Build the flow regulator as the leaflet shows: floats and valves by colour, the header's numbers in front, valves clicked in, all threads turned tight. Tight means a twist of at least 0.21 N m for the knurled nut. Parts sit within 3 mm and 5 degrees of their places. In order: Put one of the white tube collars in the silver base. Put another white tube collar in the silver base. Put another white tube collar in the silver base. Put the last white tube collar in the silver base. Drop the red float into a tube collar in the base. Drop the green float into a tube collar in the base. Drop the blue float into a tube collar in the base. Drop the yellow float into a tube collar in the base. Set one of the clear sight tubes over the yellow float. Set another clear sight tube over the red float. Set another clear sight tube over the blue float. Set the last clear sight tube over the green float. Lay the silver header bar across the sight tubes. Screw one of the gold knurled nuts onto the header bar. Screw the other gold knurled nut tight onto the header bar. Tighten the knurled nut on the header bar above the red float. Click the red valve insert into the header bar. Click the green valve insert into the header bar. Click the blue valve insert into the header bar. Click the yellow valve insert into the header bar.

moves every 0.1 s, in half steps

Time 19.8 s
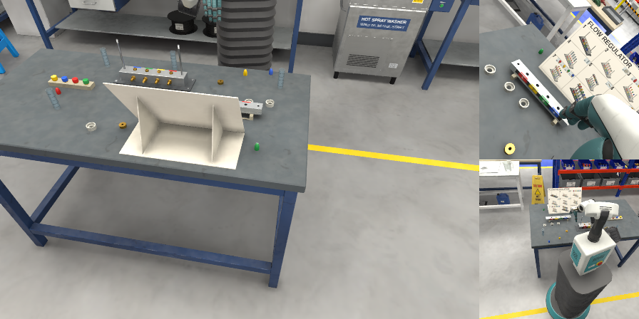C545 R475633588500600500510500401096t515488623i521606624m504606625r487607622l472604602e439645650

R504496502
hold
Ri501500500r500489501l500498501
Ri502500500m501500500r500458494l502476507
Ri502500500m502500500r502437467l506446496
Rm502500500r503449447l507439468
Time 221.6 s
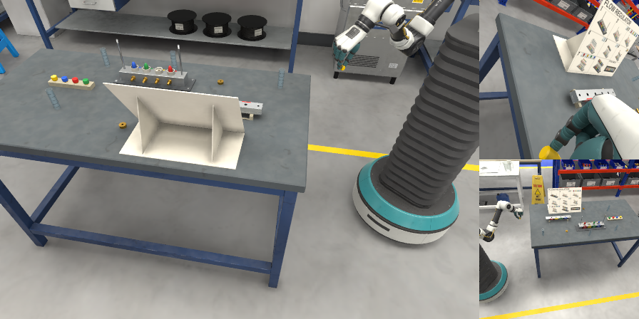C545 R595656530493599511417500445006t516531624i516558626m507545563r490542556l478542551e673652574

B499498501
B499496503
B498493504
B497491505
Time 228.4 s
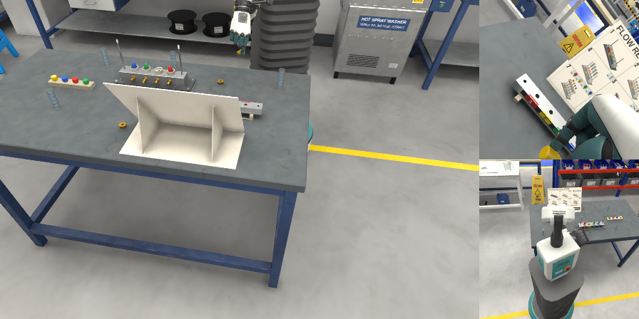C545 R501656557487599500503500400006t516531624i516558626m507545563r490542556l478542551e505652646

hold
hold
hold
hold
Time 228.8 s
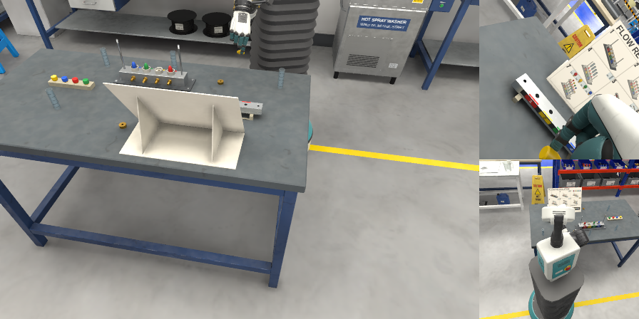C545 R501656557487599500503500400006t516531624i516558626m507545563r490542556l478542551e504652646

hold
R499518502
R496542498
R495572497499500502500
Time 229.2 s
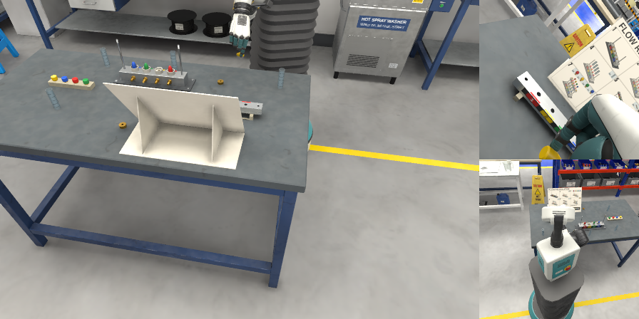C545 R500658557487599500503500400006t516531624i516558626m507545563r490542556l478542551e504653648

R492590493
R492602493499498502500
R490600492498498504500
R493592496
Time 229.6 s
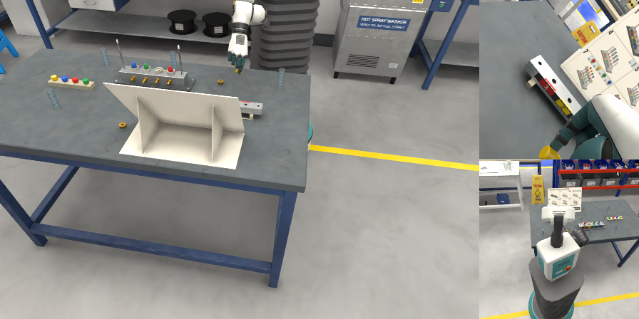C545 R498679555486599500504500400006t516531624i516558626m507545563r490542556l478542551e503656654

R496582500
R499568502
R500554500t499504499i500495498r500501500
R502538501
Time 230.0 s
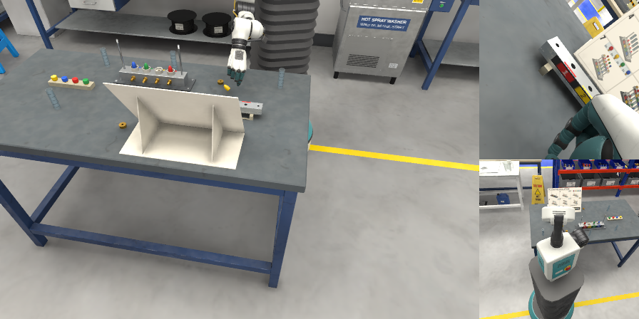C545 R497694554485599499504500400000t517538622i517550624m507545563r490542556l478542551e504658657

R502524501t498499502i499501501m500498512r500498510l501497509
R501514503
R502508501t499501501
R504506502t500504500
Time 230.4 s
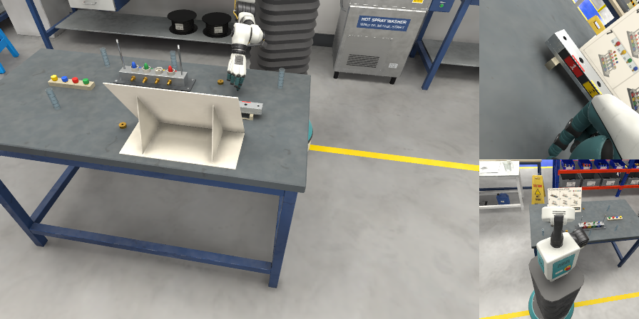C545 R497698554485599499504500400000t515537624i517551625m507543574r490540565l479539559e505658658

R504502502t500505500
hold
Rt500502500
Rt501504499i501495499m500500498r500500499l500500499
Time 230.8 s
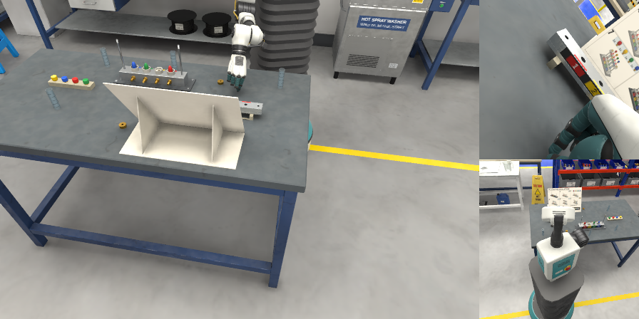C545 R497699554485599499504500400000t515540625i516552625m507543575r490540566l479539559e505658658

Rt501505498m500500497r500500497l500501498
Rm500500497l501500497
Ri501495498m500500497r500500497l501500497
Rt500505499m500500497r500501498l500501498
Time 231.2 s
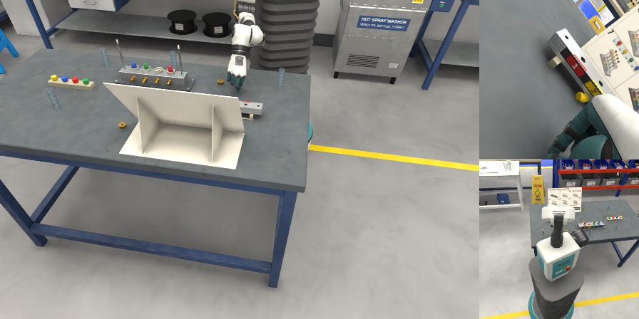C545 R497699554485599499504500400000t515540624i517551625m507543571r490540563l479539557e505658658

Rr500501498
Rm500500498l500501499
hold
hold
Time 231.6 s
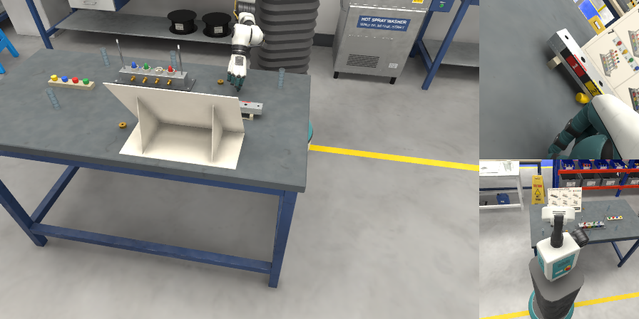C545 R497699554485599499504500400000t515540625i517551625m507544568r490541561l478540555e505658658

Rt500504498
hold
R502492501499496502500t500502498i500498499
R502482501500490504500t500494500i499507501m500500502r500500502l500500501
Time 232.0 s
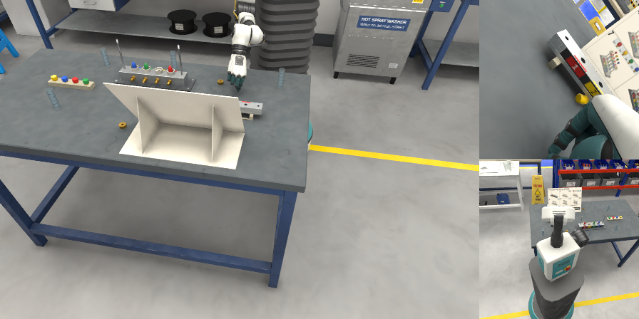C545 R497698554484599499506499400000t515540624i517552625m507544568r490541561l478540555e505658658

R503472499501482510500t500484500i498518501m500500505r500498503l500500502
R502462496501474514500t500481500i498521500m500500506r500498504
R502460492501468519500t500486500m500499503r500499503l500500502
R502464488498466520500m500500502
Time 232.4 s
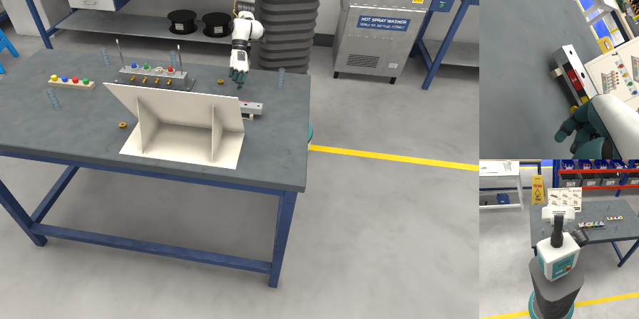C545 R497693553477597496521501402020t515522624i515571626m507543574r490539565l478540557e504657657

R501472485498464520500i500502500r500501501l500500501
R500480484497464519500l500500501
R500486484495464518500
R500496487494466519500t500501500i500499500l501499501
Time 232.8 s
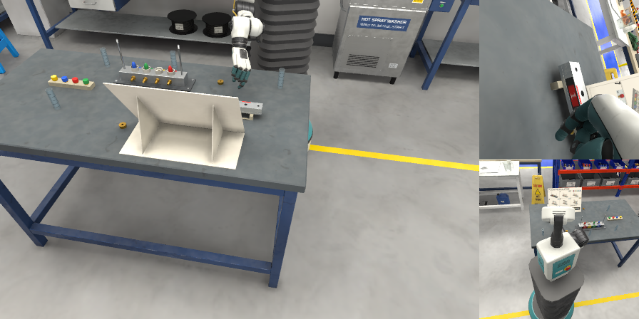C545 R496689549465593486546504411023t515520624i515573626m507543575r490540566l478540559e504656654

R502500488492466519500
R503500490492466519500
R501496489490466518500
R500496487489466517500
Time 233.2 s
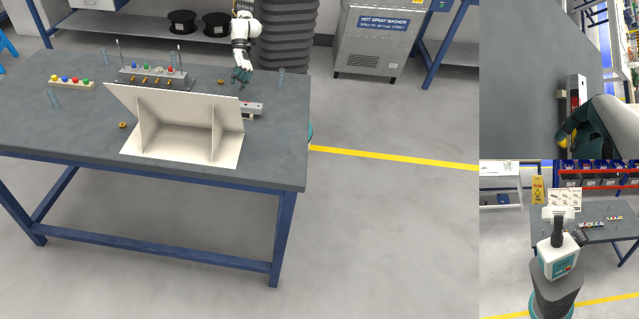C545 R496689546458586472565506424022t515521624i515573626m507543575r490540566l479539559e503656654

R500496484488466514500
R497498480488466514500
R495500479485466515500
R495502477485466515500
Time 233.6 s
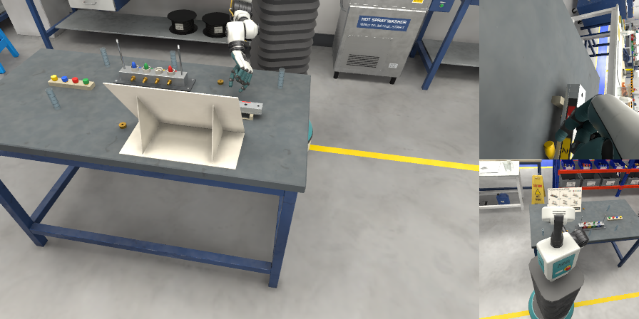C545 R495689541459579455580508440022t515521624i515573626m507543575r490540566l479539559e500655654

R495506477484466512500
R496510475484466512500
R495516477484466509500
R495522477482466508500
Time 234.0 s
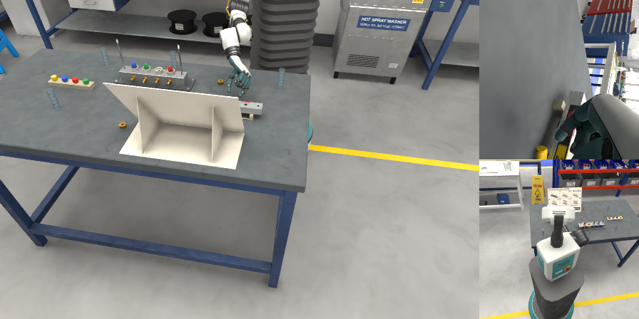C545 R495691536464571440590509457022t515521624i515573626m507543575r490540566l479539559e496653652

R493524483483470507500
R498526492488476505500
R499518497491484504500
hold
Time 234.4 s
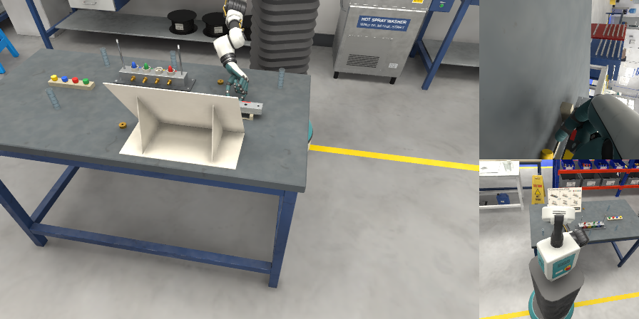C545 R494697532473564428596509472022t515521624i515573626m507543575r490540566l479539559e493652650

hold
R501496503
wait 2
R499504493
R499512481
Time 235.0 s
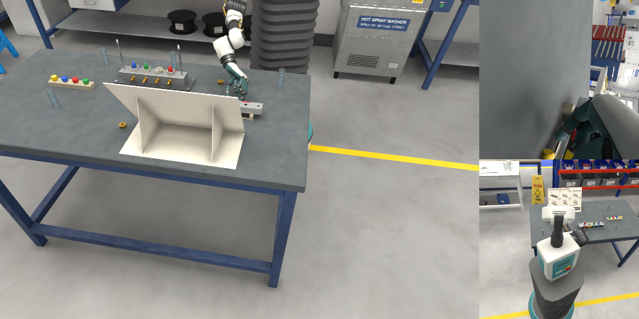C545 R493697532473564428596509473022t515521624i515573626m507543575r490540566l479539559e493651650

R498514474
R499510472
R497504476
R498500483
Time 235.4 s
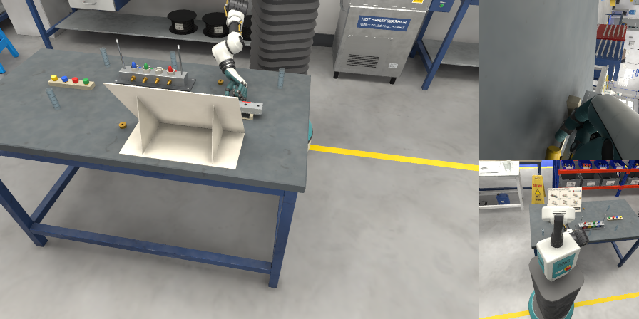C545 R493700527473564428596509473022t515521624i515573626m507543575r490540566l479539559e495647642

R496498491
R495496497
R495496502
R495496504
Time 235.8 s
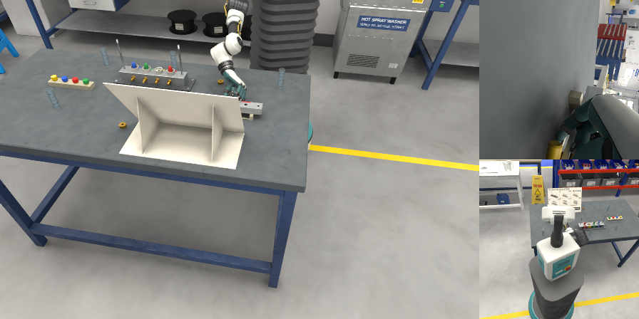C545 R492700524473564428596509473022t515521624i515573626m507543575r490540566l479539559e495646640

R495496504
R495496504
R495496504
R495496504
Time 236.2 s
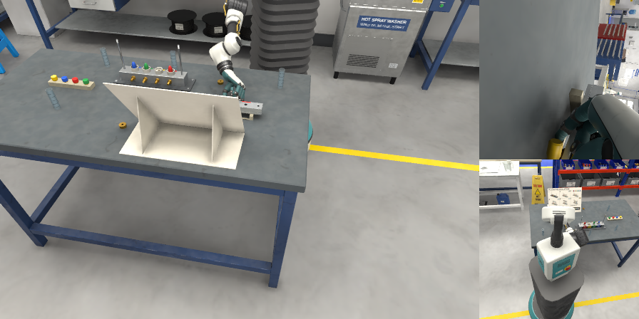C545 R490700525473564428596509473022t515521624i515573626m507543575r490540566l479539559e495646640

R495494504
R495494504
R494496506
R494496506
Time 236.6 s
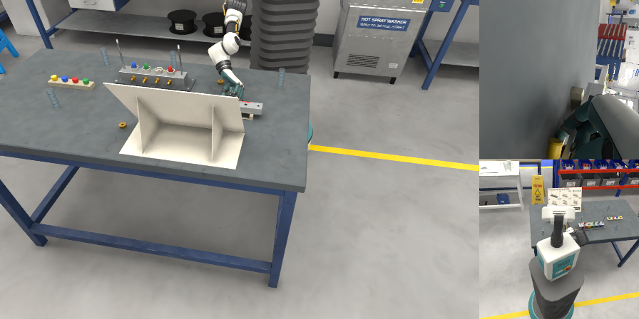C545 R489700525473564428596509473022t515521624i515573626m507543575r490540566l479539559e494646641

hold
R498494504
R498496504
R498496504
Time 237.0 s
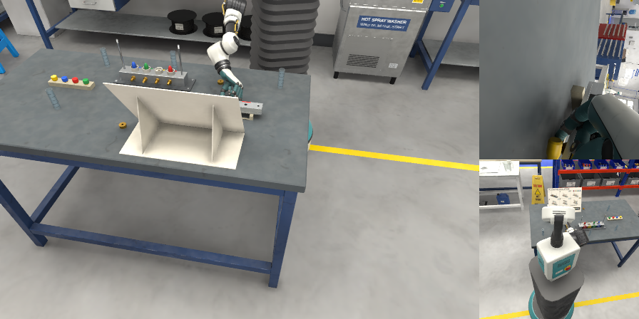C545 R488700526473564428596509473022t515521624i515573626m507543575r490540566l479539559e493646641

R500496504
hold
hold
hold
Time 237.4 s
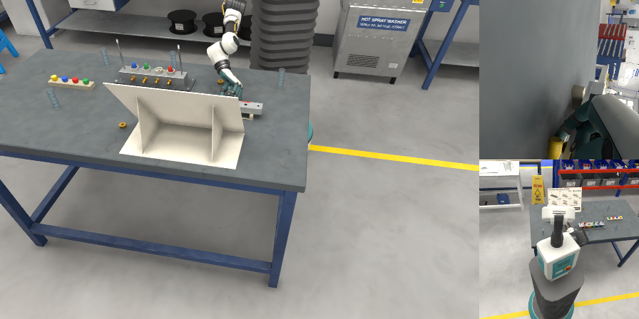C545 R488700526473564428596509473022t515521624i515573626m507543575r490540566l479539559e493646641

hold
hold
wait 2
R500494504
R497494505
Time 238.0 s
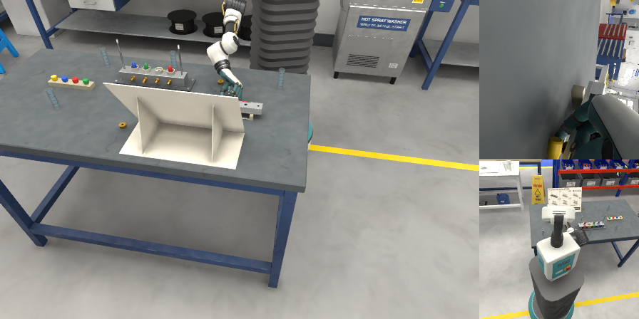C545 R488700526473564428596509473022t515521624i515573626m507543575r490540566l479539559e493646642

R494494506
R494496506
R494496506501500498500
R494496506501502498500
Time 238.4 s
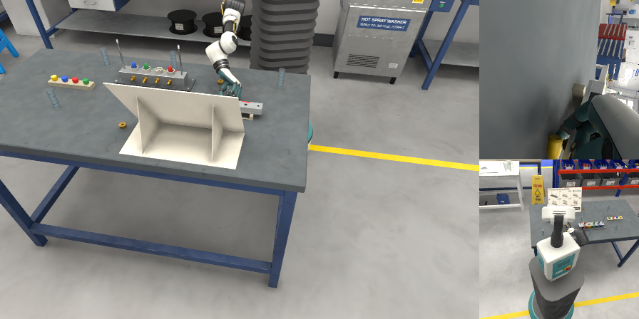C545 R487700527473564428596509473022t515521624i515573626m507543575r490540566l479539559e491646642

R493494508503504499500
R493494508505508498500
R495494509506510497500
R497496510507512495500
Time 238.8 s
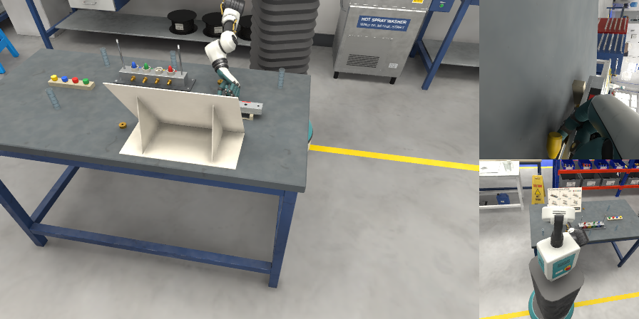C545 R485700528472566430595508469022t515521624i515573626m507543575r490540566l479539559e491646643

R499496511509514496500
R500494509510518494500
R500494509513522493500
R499494511514524492500
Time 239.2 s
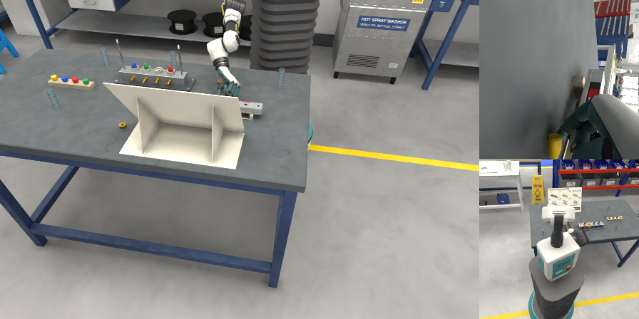C545 R484700530467572440591507458022t515521624i515573626m507543575r490540566l479539559e492647644

R501492510513524489500
R500494512512526486500
R499496511512526486500
R499496511512526486500
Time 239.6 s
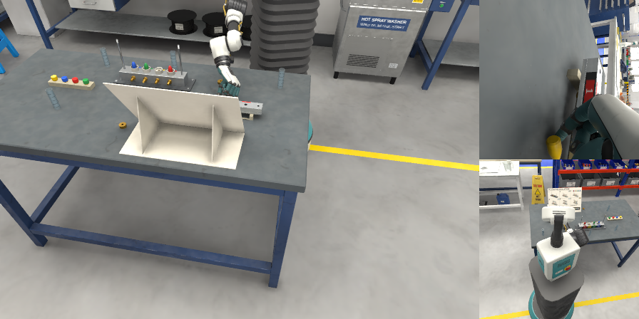C545 R484700532464579451584504446022t515521624i515573626m507543575r490540566l479539559e494648644

R500494509511524488500
R502494508509524487500
R501494507507520488500
R501494507505516491500
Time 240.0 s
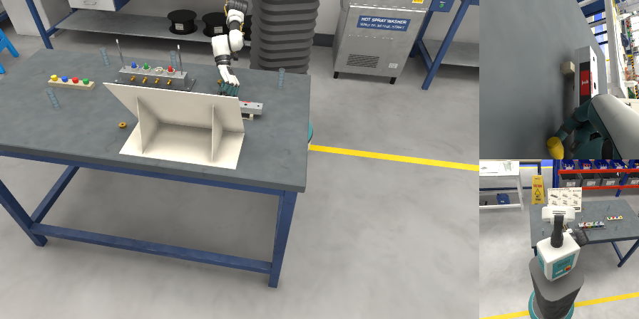C545 R483700533465586463574501433022t515521624i515573626m507543575r490540566l479539559e495648644

R499496506504512493500
R502496505
R501496503501504498500
hold
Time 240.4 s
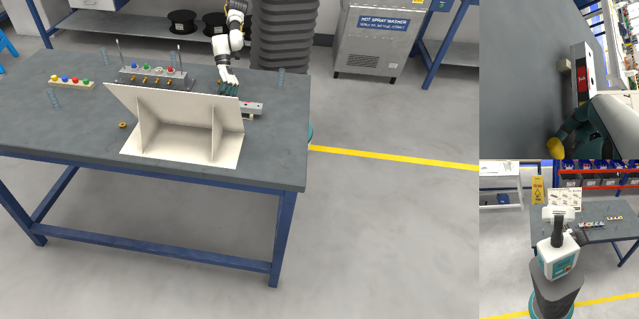C545 R483700534466588468569500427022t515521624i515573626m507543575r490540566l479539559e495648644

hold
hold
hold
R505496498501506498500t500502500i500497499m499500499
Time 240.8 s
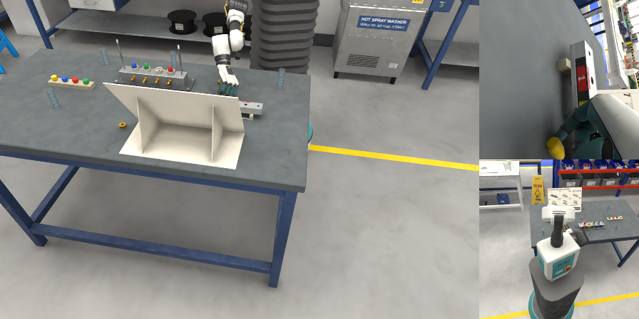C545 R483700534466588468568500427022t515521624i515573626m507543575r490540566l479539559e495648644

R508498493504510497500t501506500i501493499m500500498r500500498l500500499
R512498491504512497500t500504500i500496500m499500500r500500501l500500501
R508498493504512497500t500501500i500499500r500500501l500500501
R506496497t500505499i500495499m500500499r500500499l500500499
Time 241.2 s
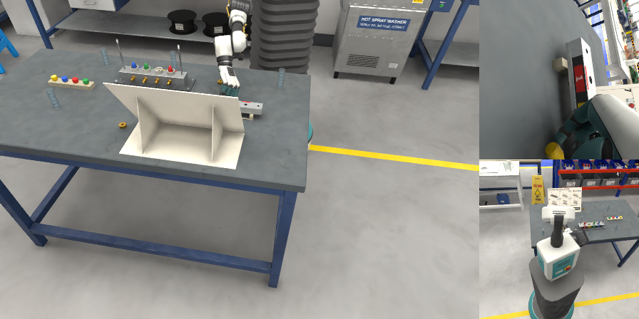C545 R485701533466590472563500422015t515525624i516568625m506543574r490540566l479539560e498647641

Rt500501500i500499500m500501500r500500499l501500500
Rt500505499i500495499m500500498r500500498l500500499
Rm500500497r500500497l500500497
Rt500502501i500498501m500500501r500500501l500500501
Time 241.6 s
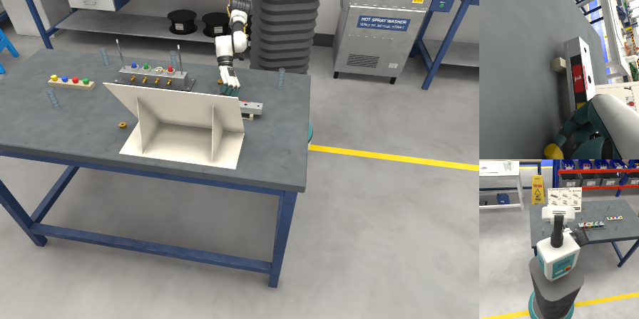C545 R485700532466590473562500421008t515530623i516563624m506543571r490540563l478539557e498647641

Rt500501501
Rt500501501i500499501
Rt500504500i500496500
Rt500504500i500495500
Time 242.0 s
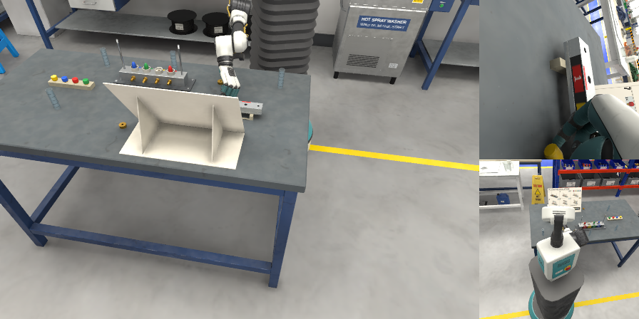C545 R485700532466590473562500421007t515531624i516563626m506543574r490540566l479539560e498647641

Rt500502500i500495500
Rt500503499i500496499
Rt500508498i501492497m500500498r500501498l500500498
Rt501510497i502491496m500500497r500500497
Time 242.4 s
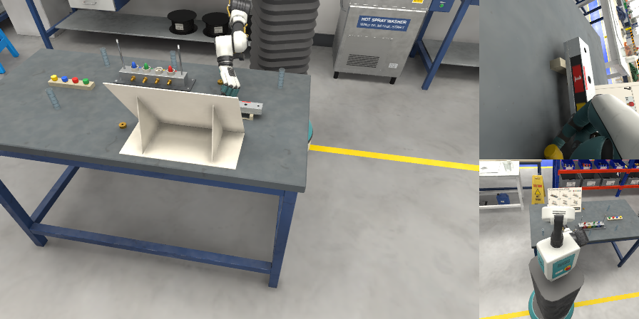C545 R485700532466590473562500422006t515532624i515561626m506544574r490540566l479539559e498647641

Rt501506498i501495498m500500497l501500497
R502490505t501505499i501497499m500500497r500500497
R503482511m500500497r500500497l501500498
R504466518i500496499m500500497l500500498
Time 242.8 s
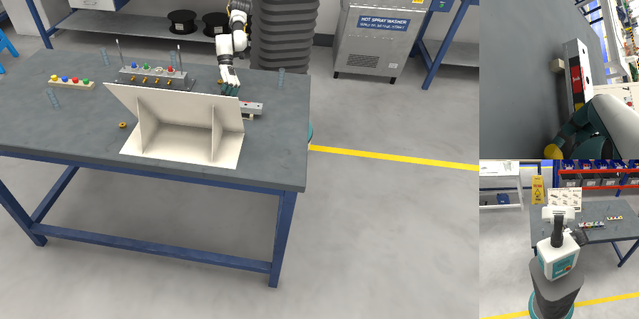C545 R485699533466590473562500421006t515532624i516561625m506544569r490540561l479539556e498648642

R505458521m500500497r500501498
R505466516
Rl500501499
hold
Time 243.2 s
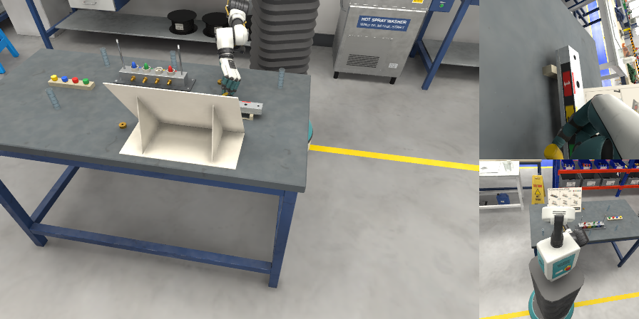C545 R485694536465590473562500422006t515532624i515562625m506544567r490541560l479540555e496649645

hold
hold
R506496510500506500500
R511496517500516500500
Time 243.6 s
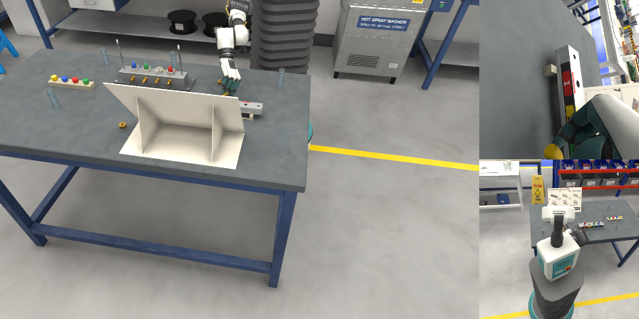C545 R485694536465590474561500421006t515532624i515562625m506544567r490541560l479540554e496650645

R520498527500526500500
R527496531499532502500
R529500534499536502500
R530500537499538502500t500506498i501494498r500501499
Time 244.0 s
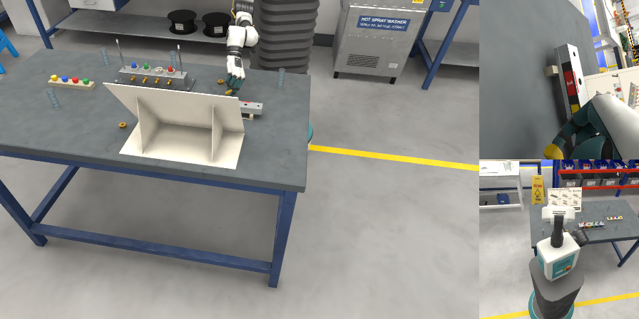C545 R490694543460590482541500409006t515532624i515562625m506544567r490541560l479540554e503654650

R530500537500538500500i501495499
R528502536500538500500
R528504536499538502500i501494498m500500499l500500499
R528506536499536502500t500507498i501492497m500501498r499500499
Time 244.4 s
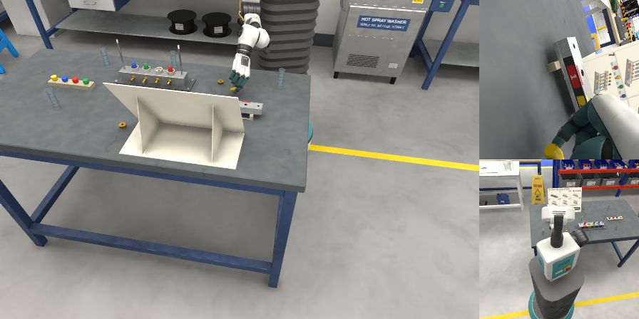C545 R495696550457590493516500401005t515532624i516561625m506544566r490542559l478540554e511657655

R524506531499532502500t500504499i500495499
R519506524500524500500t500505499i500495499
R510508515502514501500t501504499i501496499m500499501
R507510508502508501500r500500501
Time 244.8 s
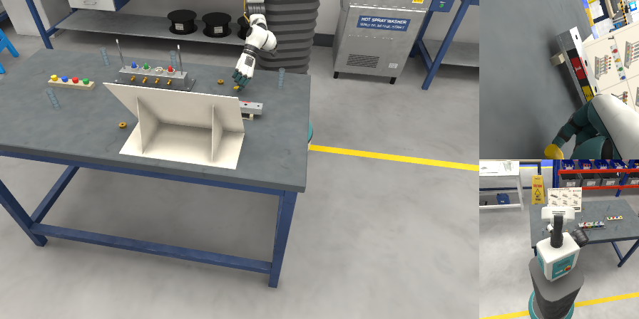C545 R498698554456590500501500400006t515532624i516562625m506544565r490542558l478540553e517658657

R503510504l501500501
R504510502i500496499m500500501
R502508501
R502504501
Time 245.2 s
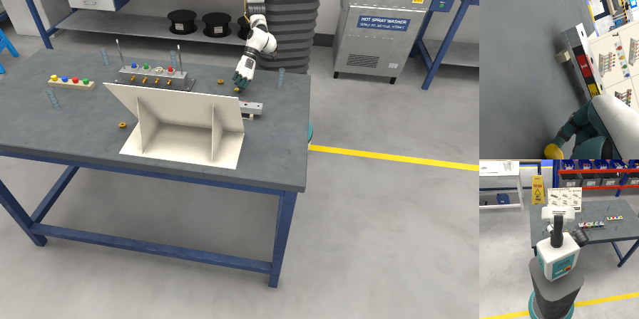C545 R499700554456590500500500400006t515532624i516562625m506544566r490542559l479540554e518658657

R502500501
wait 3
Rt500502499i500498499
Rt500499500i500499500
Rt500498500i500502500
Rt500496500i500504500
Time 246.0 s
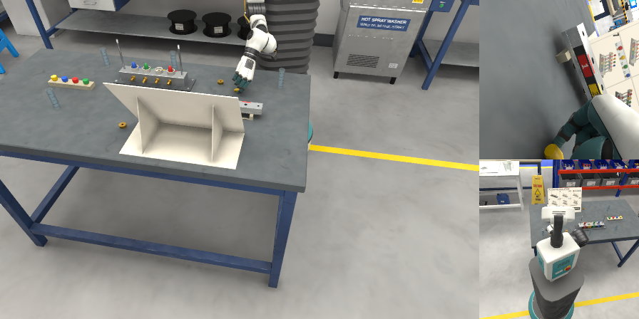C545 R499700554456590500501500400007t515531624i515562625m506544567r490542559l479540554e518658657

Rt500495500i500506500m500500502r500499502l500500501
Rm500499503r500498503l500500502
Rm500498504r500498503
Rm500499504r500499503l500500502
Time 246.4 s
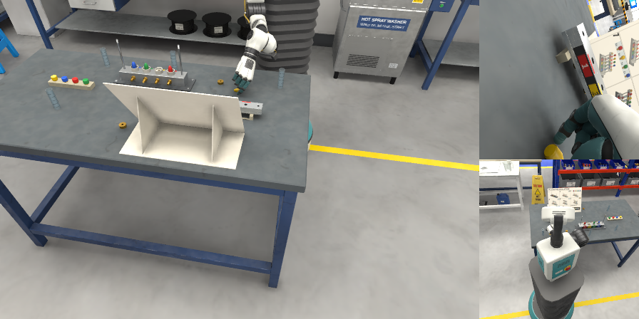C545 R499700554456590500501500400014t515526624i515568625m506543569r490540562l478540555e518658657

R501496503499500497500m500500502
R499496502499500490500m500500502r500500502l500500502
R496494503500500479500m500501502r500500502
R495494502499500468500
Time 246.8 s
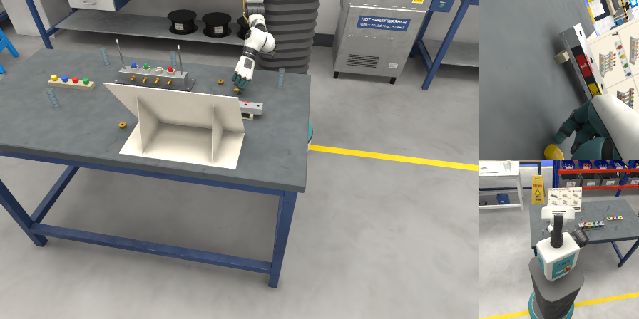C545 R498700554462592500500500400015t515526624i515569625m506542573r490540565l478540558e516658658

R495494502501500460500
R494496503501500457500m500501501l501499501
R494494503501500457500
R492496502501500457500
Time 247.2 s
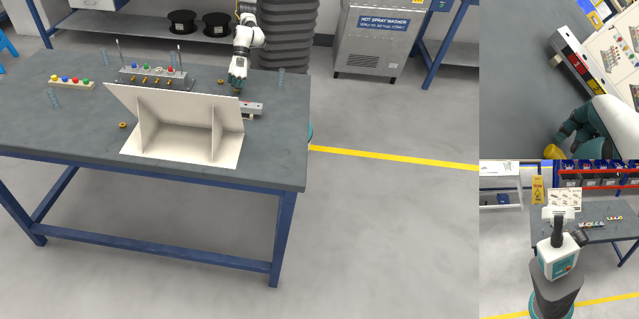C545 R498700554489599500500500400015t515526624i515569625m507544574r490540566l479540559e505658658

R493496501501500457500l500499501
R493496501501500457500
R495496502501500457500
R495498502499500456500
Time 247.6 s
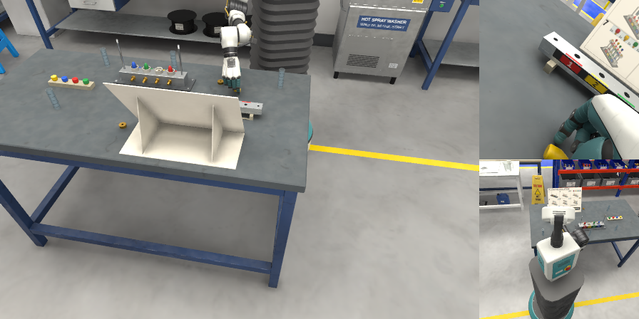C545 R498700554517598500501500400016t515526624i515569625m507544574r490540566l478539560e493655658

R495498502499500456500
R493498501500500459500
R493500501500500459500
R495502502501500457500
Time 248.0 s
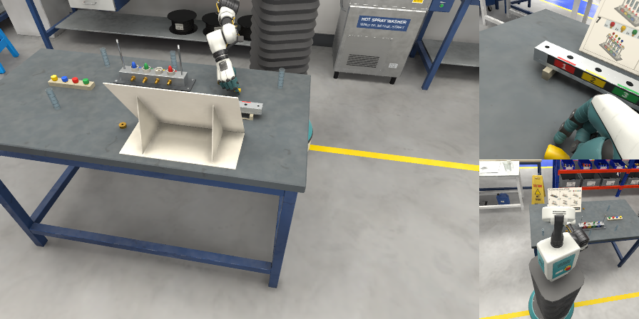C545 R497700554544590500501500400016t515526624i515569625m507544574r490540566l478539560e483652658

R495502502501500457500
R495502502501500457500
R496502503500500459500
R497500501500502466500t499499501
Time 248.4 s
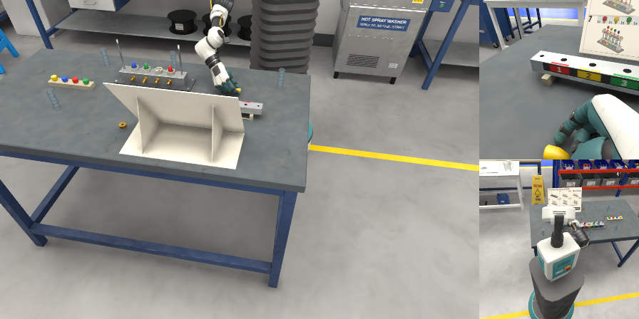C545 R497701554566576501501500400015t516526624i516569625m507544574r490540566l478539560e477647655

R499498502499502477500
R502498501500500488500
hold
R504496502
